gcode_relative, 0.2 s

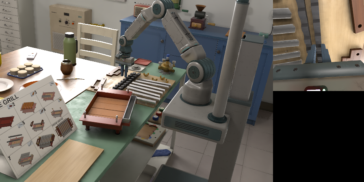R 569 -209 66, 0 0 -100, 100 -1 0, 14. Base. Camera -164 1429 802, 33 -84 -43, -92 -39 7

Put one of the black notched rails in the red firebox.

G91 G1 X0.1 Y-0.1 Z-14.3 A0.0 B0.0 C0.0 S23.5
